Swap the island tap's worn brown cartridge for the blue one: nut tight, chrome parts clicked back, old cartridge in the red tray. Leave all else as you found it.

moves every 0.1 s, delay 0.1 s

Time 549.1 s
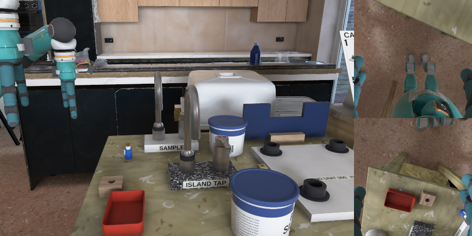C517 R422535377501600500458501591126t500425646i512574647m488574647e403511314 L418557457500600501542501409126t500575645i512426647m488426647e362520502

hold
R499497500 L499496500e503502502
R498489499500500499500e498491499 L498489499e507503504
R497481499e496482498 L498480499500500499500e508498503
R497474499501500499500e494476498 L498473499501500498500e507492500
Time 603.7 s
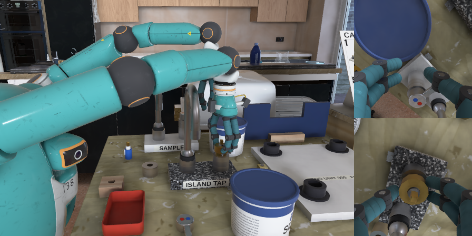C517 R534576427500600500533500406036t500473646i512526647m488526647e480522375 L529560476500600500436500423029t500523646i512477647m488477647e458507497

R500500500500550500500
R500500500500551500500t500498500
R500500500500551500500
R500499500500552500500
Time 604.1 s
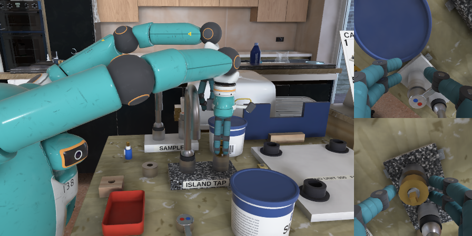C517 R534576427500600501462501408043t500469646i512529647m488529647e480521375 L529560476499600500436500423029t500523646i512477647m488477647e458507497

R500499500500552500500
R500499500500551500500e497493504
R500499499499551500500
R500499499499552500500
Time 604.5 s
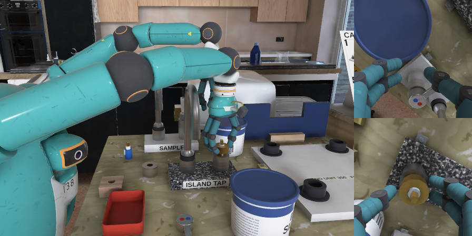C517 R534576427500600500408500461043t500469646i512529647m488529647e478519377 L529560476500600500436500423029t500523646i512477647m488477647e458507497

R500499500500552500500
R500500500500552500500
R500500499500552500500
R500499499500551499500t500502500i500498500m500499500
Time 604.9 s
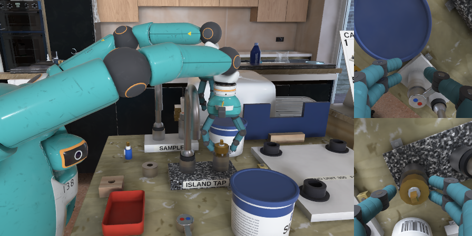C517 R534576427500600500407500538043t500469646i512529647m488529647e478518378 L529559476500600500436500423029t500523646i512477647m488477647e458507497

R499499500500544500500t500506500i500494500m500494500
R500499500500534500500
R500500500500515500500t500506500i500494500m500494500
R500499500500492500500t500507498i500495499m500495499
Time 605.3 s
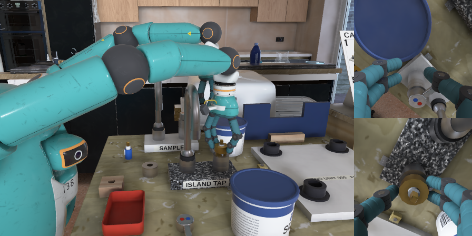C517 R534576427500600500443500582034t500473646i512525647m488525647e477517378 L529559476500600500436500423029t500523646i512477647m488477647e458506497

R501499500500471500500t500517494i500487496m500487496
R501499500500457500500t500525489i500481493m500481493
R500498500500450500500t500521491i500483494m500483494
R500498500500449500500t500521492i500483494
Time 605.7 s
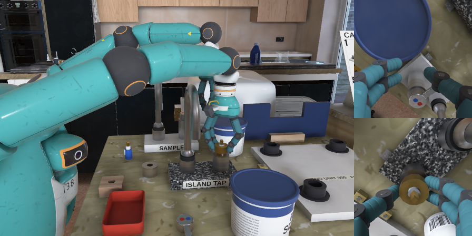C517 R534576427500600500412500547030t500476645i512523647m488524647e478519377 L529559476500600500436500423029t500523646i512477647m488477647e458506498

R500497500500448500500t500520493
R500497500500448500500e499500499
R500497500501448500500t500519493i500484495m500484495
R500497500501448500500
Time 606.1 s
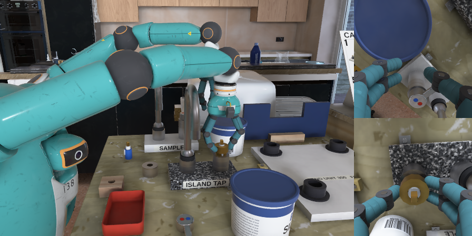C517 R534576427500600500404500472030t500476645i512523647m488524647e479520377 L529559476500600500436500423029t500523646i512477647m488477647e458506498

R499497500500449500500
R499496500500449499500
R499496500500448500500
R499496500501448500500
